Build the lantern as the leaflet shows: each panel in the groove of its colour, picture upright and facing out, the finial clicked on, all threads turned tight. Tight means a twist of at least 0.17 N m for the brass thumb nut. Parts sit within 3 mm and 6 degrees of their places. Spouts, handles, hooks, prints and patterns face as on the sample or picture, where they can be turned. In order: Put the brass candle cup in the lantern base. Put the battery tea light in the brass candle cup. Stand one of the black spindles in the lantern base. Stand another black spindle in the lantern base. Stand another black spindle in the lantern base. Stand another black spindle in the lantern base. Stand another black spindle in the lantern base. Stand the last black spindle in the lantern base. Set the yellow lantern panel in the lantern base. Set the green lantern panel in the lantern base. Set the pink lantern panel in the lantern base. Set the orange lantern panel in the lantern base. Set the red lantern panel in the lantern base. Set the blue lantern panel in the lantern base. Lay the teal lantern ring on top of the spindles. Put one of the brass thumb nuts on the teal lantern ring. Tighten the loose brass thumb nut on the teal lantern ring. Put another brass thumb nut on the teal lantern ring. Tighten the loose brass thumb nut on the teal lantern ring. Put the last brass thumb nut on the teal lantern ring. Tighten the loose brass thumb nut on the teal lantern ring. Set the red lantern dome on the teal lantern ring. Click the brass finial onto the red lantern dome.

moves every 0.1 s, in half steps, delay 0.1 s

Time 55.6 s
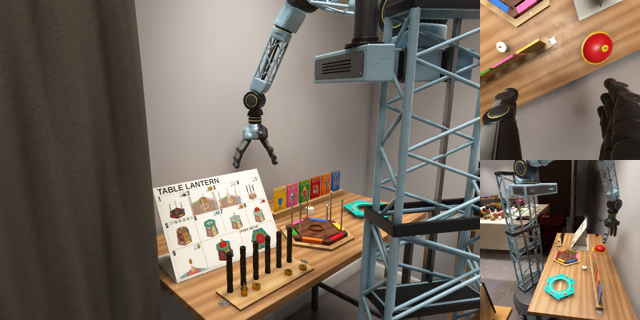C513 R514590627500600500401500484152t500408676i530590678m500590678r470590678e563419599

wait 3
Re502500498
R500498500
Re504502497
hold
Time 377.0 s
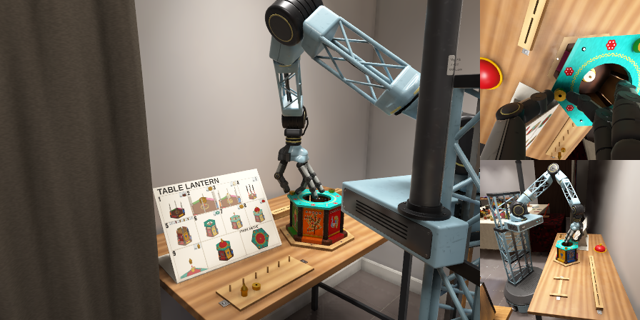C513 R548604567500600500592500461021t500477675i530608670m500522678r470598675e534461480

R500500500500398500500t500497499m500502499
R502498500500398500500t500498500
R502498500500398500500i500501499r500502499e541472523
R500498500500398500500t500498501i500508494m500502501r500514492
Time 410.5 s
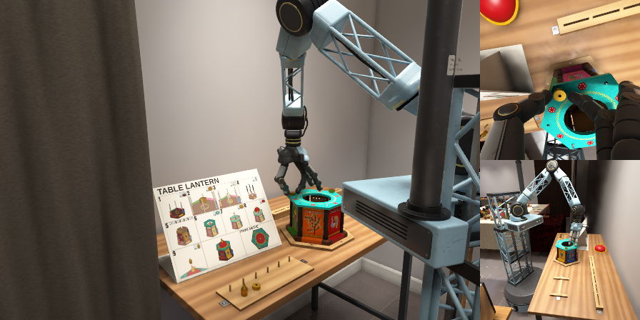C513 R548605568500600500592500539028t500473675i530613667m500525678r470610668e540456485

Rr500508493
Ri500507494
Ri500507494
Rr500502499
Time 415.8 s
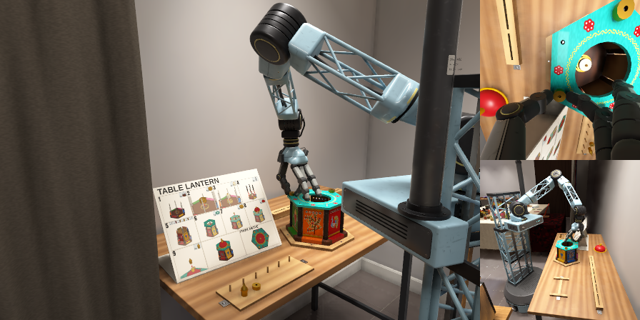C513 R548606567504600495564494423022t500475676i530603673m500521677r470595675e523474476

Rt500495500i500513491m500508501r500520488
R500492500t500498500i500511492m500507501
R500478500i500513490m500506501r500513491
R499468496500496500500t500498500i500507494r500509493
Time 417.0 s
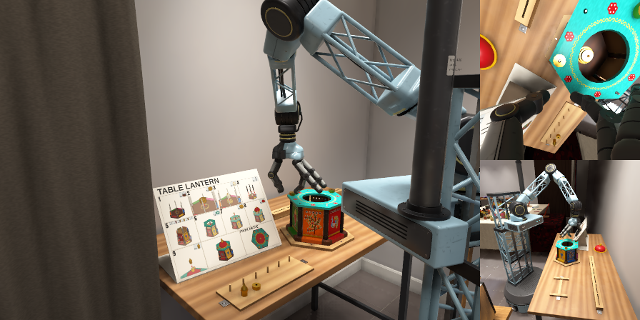C513 R541599550503600497593496464037t500469675i530624657m500530678r470621660e530459462

R455512395498430504500r500503497
R457512396498432504500
R457512396499432504500
R457512396500430502500e530470451
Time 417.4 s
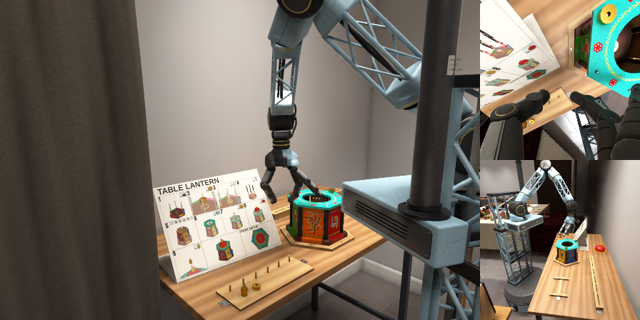C513 R532602530502600497599498512037t500469675i530624657m500530678r470625657e537450451

R457512396498430502500e528474453
R457512396498430502500e525476459
R455512397499432504500e527476465
R457512398499432504500e524480467
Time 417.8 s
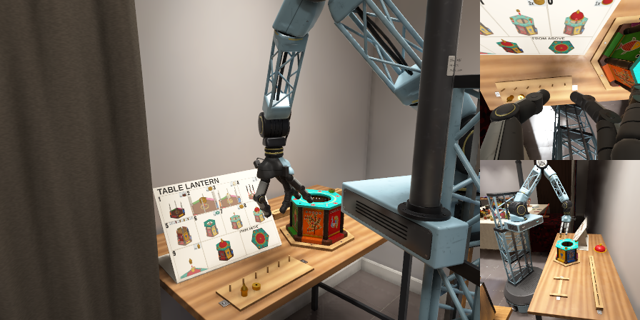C513 R524604509503600498582499557037t500469675i530624657m500530678r470625656e543444441

R457512396500430502500
R457514398498430502500
R460518402498430502500
R463526413500432502500
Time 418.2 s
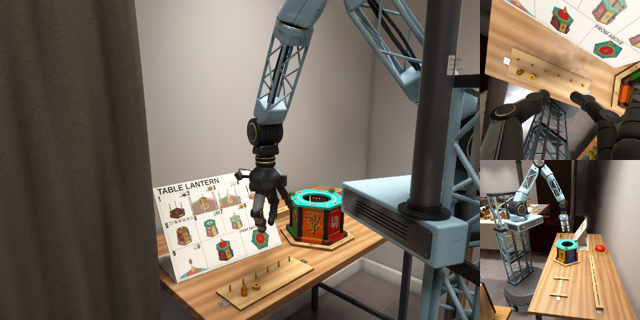C513 R515607488502600499545500589037t500469675i530624657m500530678r470625656e547441434

R468536423499432504500
R474550434500430502500
R480564451500430502500e464528526
R486572466500436502500e455536539
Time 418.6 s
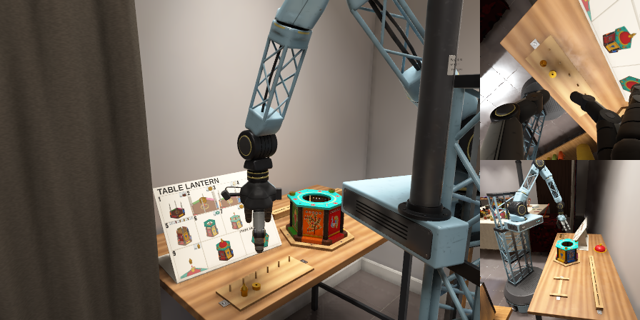C513 R508614472501600500498500600037t500469675i530624657m500530678r470625656e545443433

R492572481498444502500e455538555
R497562492498456502500
R500548500500470502500
R500528500500484502500
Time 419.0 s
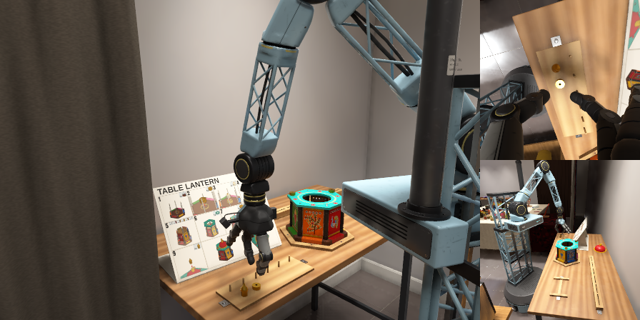C513 R506628467501600500458500591037t500469675i530624657m500530678r470625656e536450440

hold
hold
R502498502500500500500
R502500500
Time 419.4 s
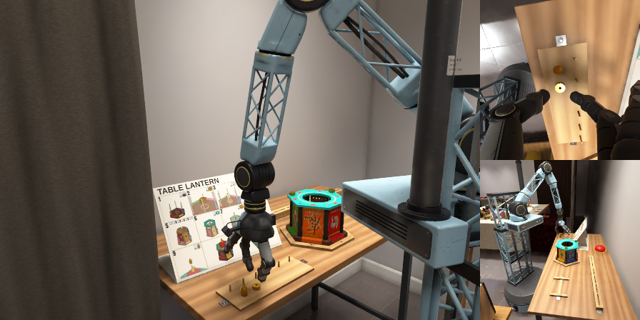C513 R506632466500600500452500588037t500469675i530624657m500530678r470625656e534452444

hold
R500500500
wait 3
R502512500
R502524502500500502500
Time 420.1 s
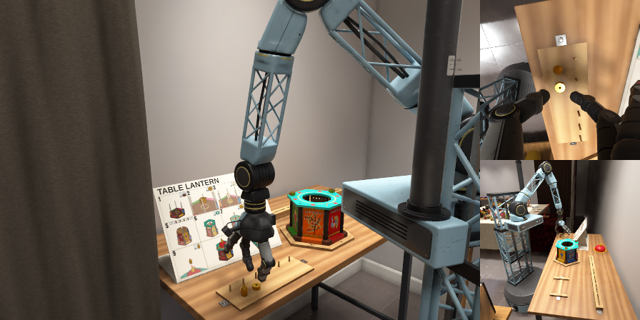C513 R506632467501600500452500587037t500469675i530624657m500530678r470625656e534452444

R502536502
R501540504t500501501m500498500
R502538500t500504501m500494500
R500530500t500508500m500491500
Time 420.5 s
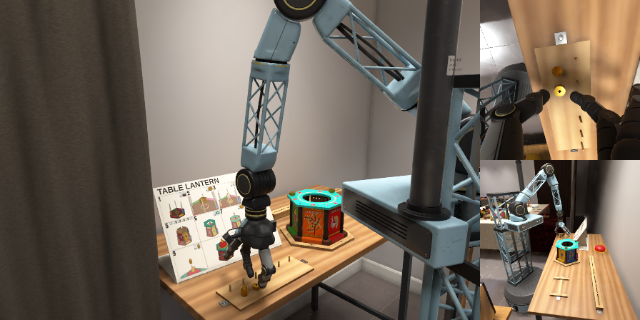C513 R506638467500600500452500587037t500469676i530624657m500529678r470625656e530457449

R500516500t500511500m500489500
Rt500502499m500498499r500499501
Rt500505499i500497502m500493498r500497503
Rt500507498i500493506m500490496r500493506
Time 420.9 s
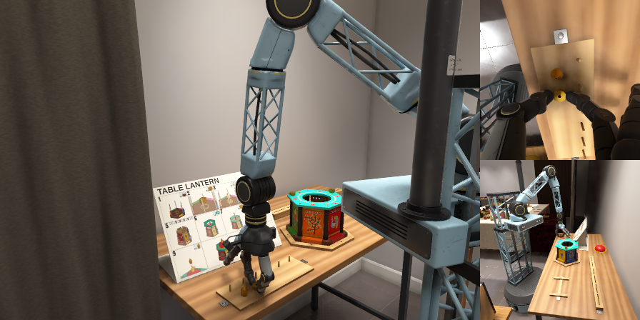C513 R506642467500600500451500587021t500476676i530624657m500521679r470625656e528460452

Rt500508497i500493506m500488496r500493506
Rt500508497i500492506r500492506
Ri500492506r500492506
Rt500507498i500492506r500492506
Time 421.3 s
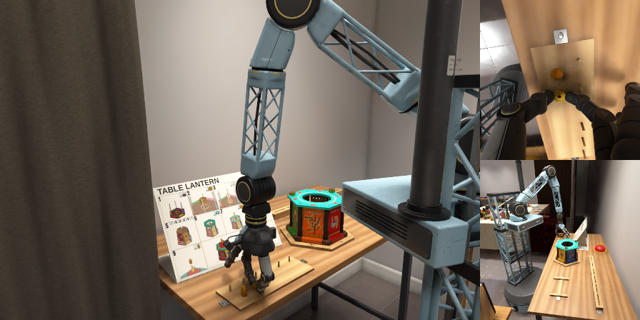C513 R506642467500600500452500587018t500477675i530617663m500519677r470618663e528460452

Ri500492505m500489496r500492505
Ri500492505r500492505
Ri500492505r500492505
R500492500i500492505r500492505
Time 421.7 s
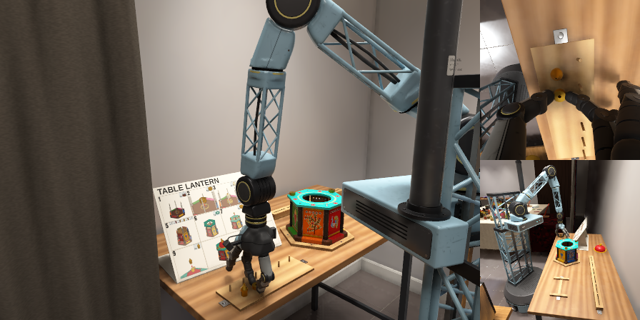C513 R506642467500600500452500587018t500477675i530607670m500519677r470608669e528460452

R500482500i500493504r500492505
R502470500500494500500
R504466502500484500500
R507458509500470500500
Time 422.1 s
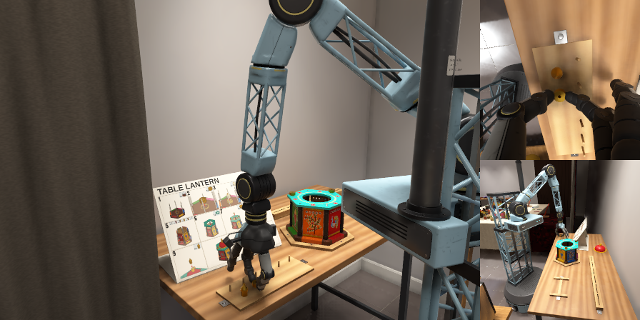C513 R507639467500600500451500587018t500477675i530599675m500519677r470599675e530457451

R514450516500458500500i500499500r500500499
R527444528500446500500
R541446540500436500500
R550450551500432500500i500497501r500497501
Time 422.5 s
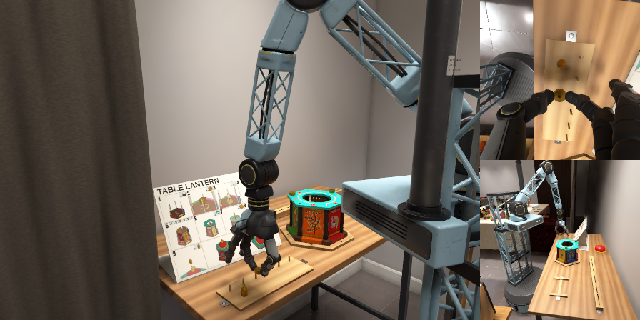C513 R509630470499600500429500570018t500477675i530598675m500519677r470598675e538449452

R559456558500432498500
R565462563500432498500
R568468569500432498500
R568470569500432500500
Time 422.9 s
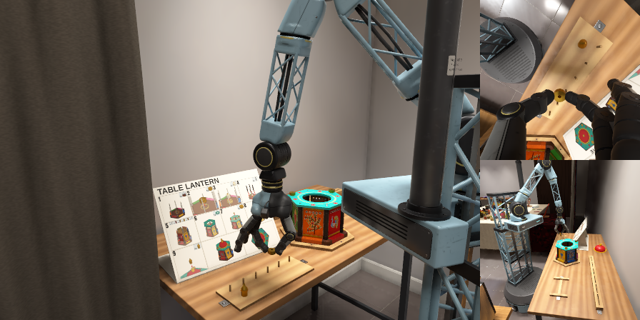C513 R520621481500600500404500530018t500477675i530595676m500519677r470595676e550441464

R566472567500436500500
R565472563500438500500
R563474562500440498500e563478544
R563474562500440498500e560480534
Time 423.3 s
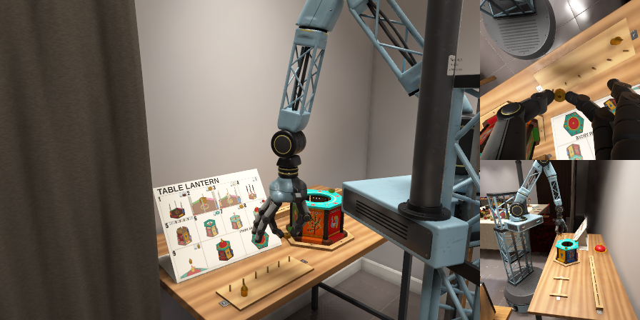C513 R533615494499600499401499484018t500477675i530595676m500519677r470595676e564435477

R561474560500440498500e555480525
R561474562502440500500e554480519
R559474560502442500500e554482519
R557476556500446500500e558486522
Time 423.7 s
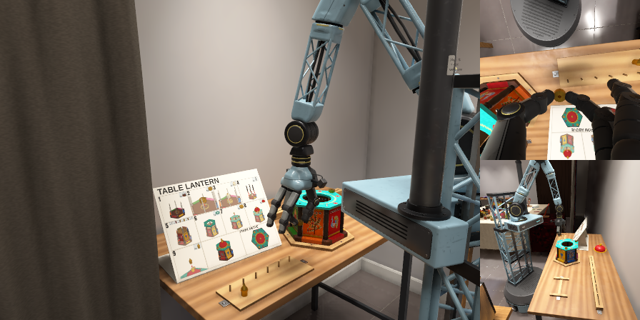C513 R545610507500600499417499445018t500477675i530595676m500519677r470595676e576431484

R556476554500448498500e561488524
R554478553500448498500e562490522
R553476555502446498500
R554478553500446500500
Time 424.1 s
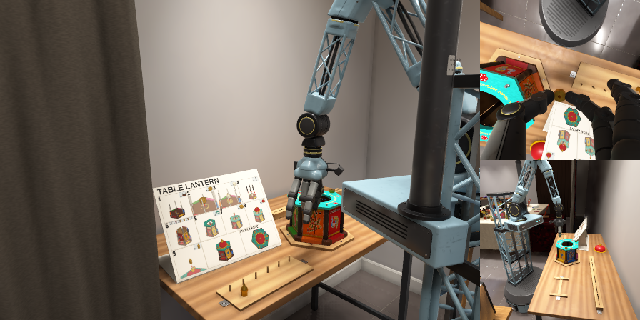C513 R557605518500600499443499418018t500477675i530595676m500519677r470595676e589428489

R554480553500446500500
R554482553500446500500
R550486551502448500500
R543492544502452500500
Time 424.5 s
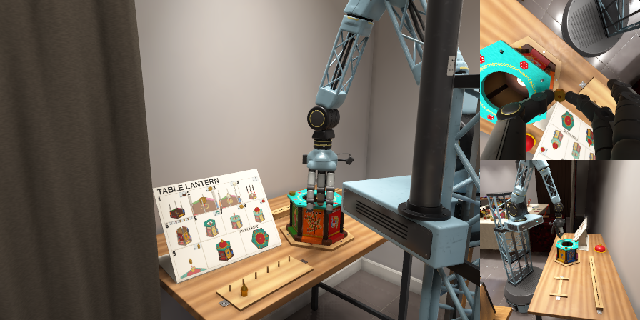C513 R567601529500600499478499403018t500477675i530595676m500519677r470595676e602427493

R530502530500460498500
R516510516500472498500
R505508505500486500500
hold
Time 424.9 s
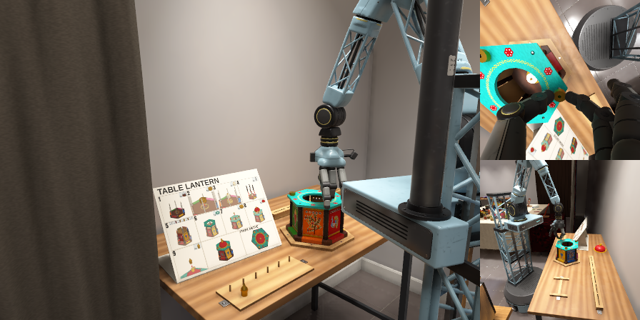C513 R574601535500600499506499400018t500477675i530595676m500519677r470595676e608428497

hold
R500500500
hold
hold
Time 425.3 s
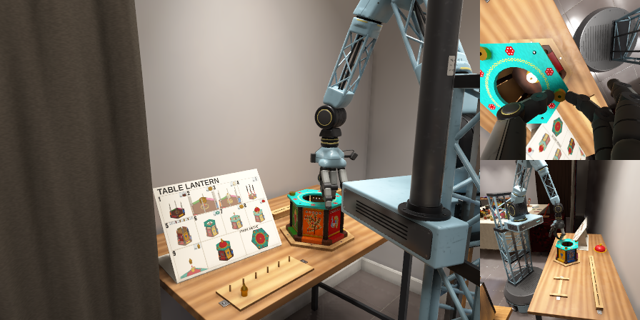C513 R574601535500600500508500400018t500477675i530595676m500519677r470595676e609428498

hold
R498508500
R498514500
R498514500
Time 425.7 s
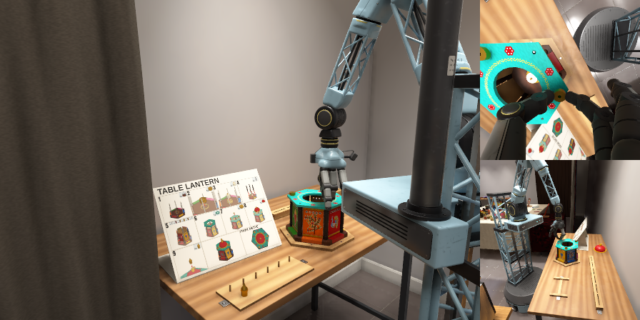C513 R574602535500600500508500400018t500477675i530595676m500519677r470595676e608428498

hold
hold
hold
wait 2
R500502500
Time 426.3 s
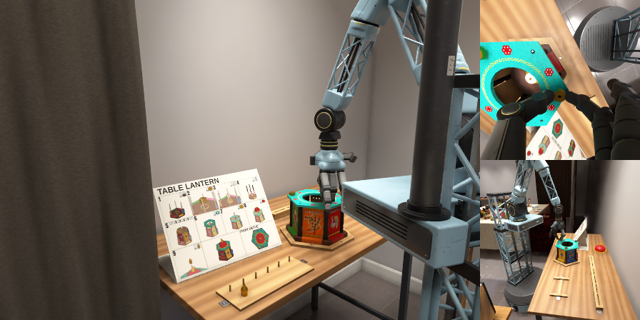C513 R573603535500600500508500400018t500477675i530595676m500519677r470595676e607429500

R500506500
R500510500
R500510500
R500508500
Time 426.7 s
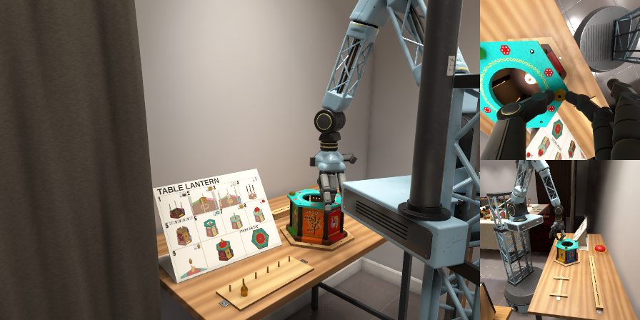C513 R574605535500600500508500400018t500478675i530595676m500519677r470595676e607430501

R500498500
hold
R500498500
hold
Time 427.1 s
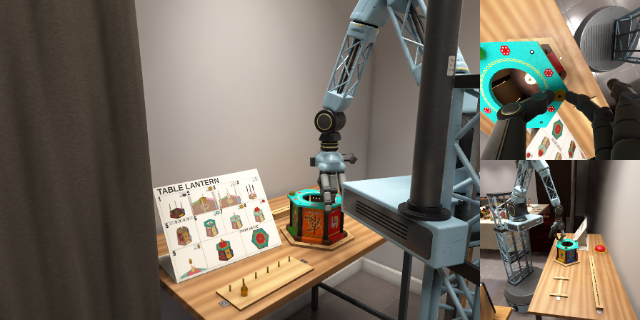C513 R574605535500600500508500400018t500478675i530595676m500520678r470595676e607430501

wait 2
R498500500500544500500
R498500500500590500500
R498500500500614500500
R498500500500614500500
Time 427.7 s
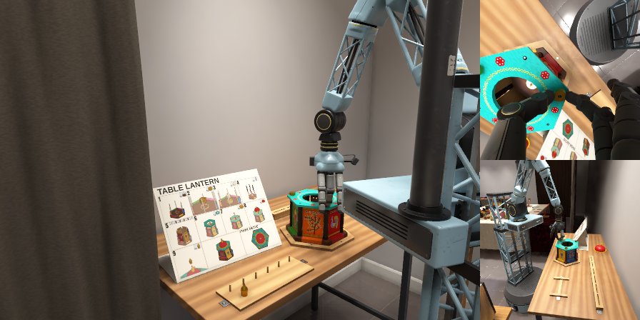C513 R573605535500600500479500402018t500478675i530595676m500520678r470595676e604429500

R500500500500616500500
R498500500500616500500e455498476
R498500500500616500500
R498500500500614500500
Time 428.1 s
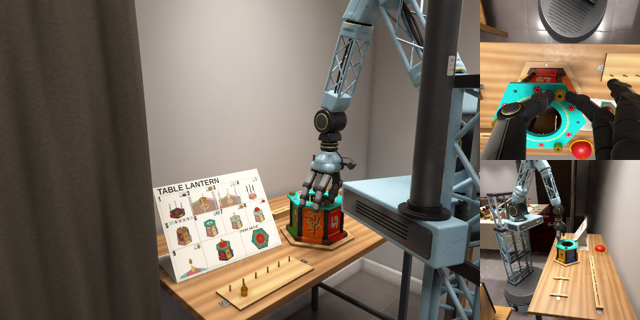C513 R573605535500600500415500447018t500478675i530595676m500519678r470595676e596429495

R500500500500614500500
R498500500500614500500
R498500500500614500500
R500500500500614500500
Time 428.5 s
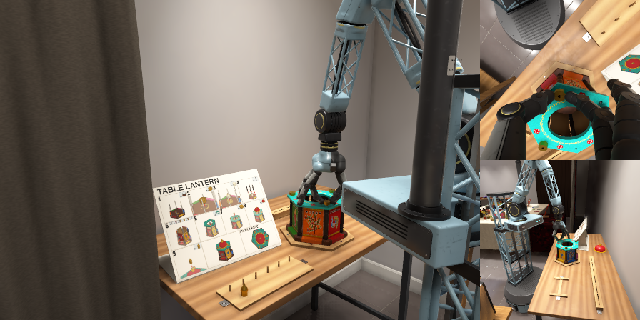C513 R573605535500600500403500525018t500477675i530595676m500519677r470595676e589429491

R500500500498614500500e456508478
R498500500498616500500
R498500500500616500500
R500500500502614500500
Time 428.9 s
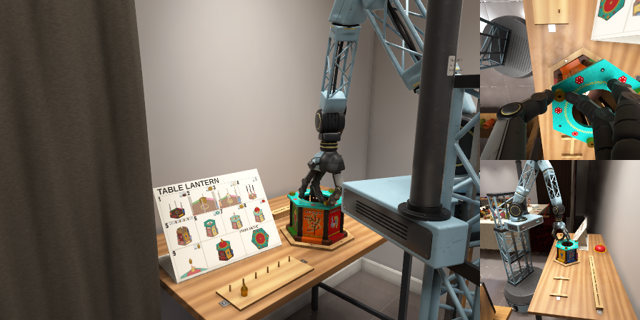C513 R573605536500600499450501587018t500477675i530595676m500519677r470595676e580431487

R500500500500614500500
R498500500500614500500e449514473
R498500500500614500500
R498500500500614500500
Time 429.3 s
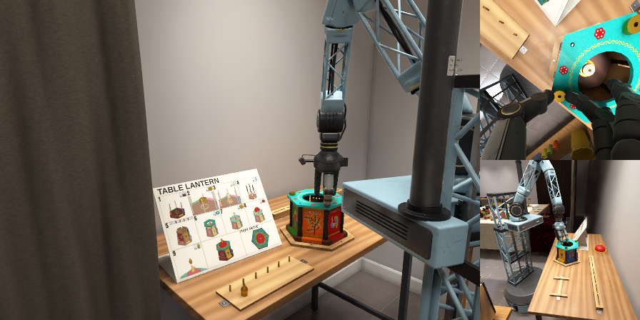C513 R573605536500600500528501596018t500478675i530595676m500519677r470595676e572433482

R500500500500612500500
R500500500500610500500e445522471
R500500498500608500500
R500500500500606500500
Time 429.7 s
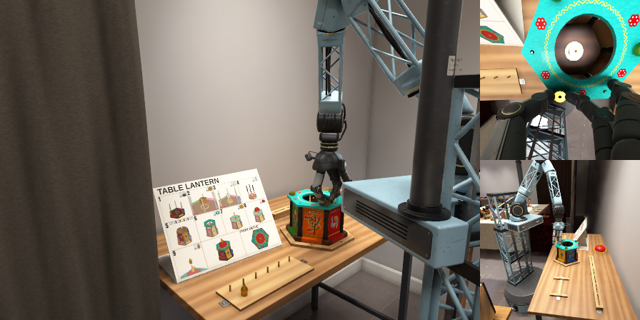C513 R573604536499600500588501548018t500478675i530595676m500520678r470595676e562436477

R500500498500604500500
R500500498500604500500e443534471
R498502498498604500500
R498502498498602500500
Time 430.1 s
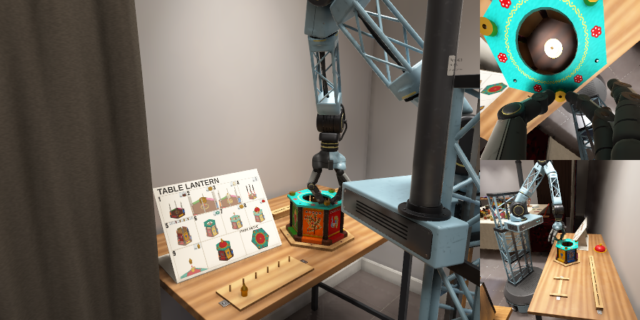C513 R574604536499600500597501476018t500479675i530595676m500520678r470595676e552441472

R500500498498588500500
R500500498500552498500
Rm500487495
R498500498500502500500m500487496
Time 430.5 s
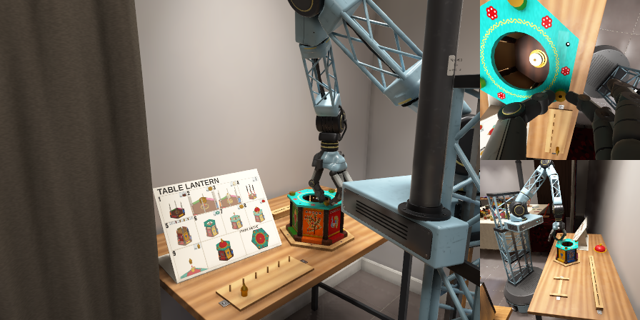C513 R574604536500600500568500426018t500479675i530595676m500521678r470595676e543447467

hold
hold
R500500500500500500500
hold
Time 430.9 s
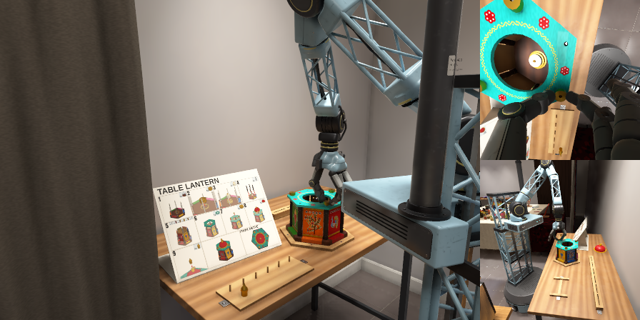C513 R574604536500600501566501425018t500479675i530595676m500521678r470595676e543447467

Rt500504499
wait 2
R498500498498500500500t500502499m500494498
R498500498498496500500t500500499m500499500
R498500498498464500500t500499500m500501500
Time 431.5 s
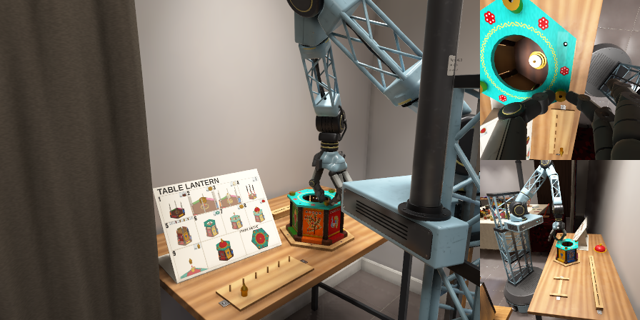C513 R574604536500600501565501424018t500479675i530595676m500521678r470595676e543447467

R498498498500426500500
R500498498500402500500t500499500m500501499e548468522
R502498500500396500500t500498500
R502500500500396498500t500495500m500503499
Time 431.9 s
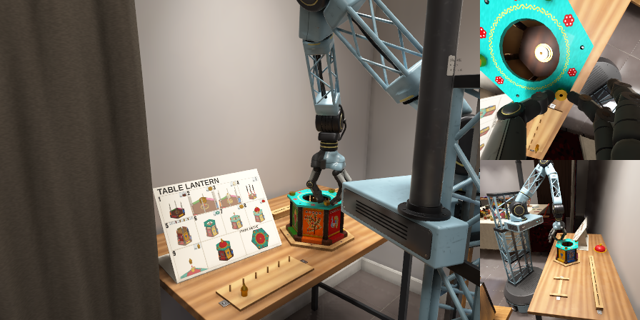C513 R573604535499600500590501457022t500478675i530595676m500524679r470595676e549443469

R500500500500396500500m500504500
R502500498500396500500i500502499m500503500r500502499
R500498500500394500500t500498500i500515492m500501500r500515492e547478526
R500498500500392500500t500498500i500520489r500517491
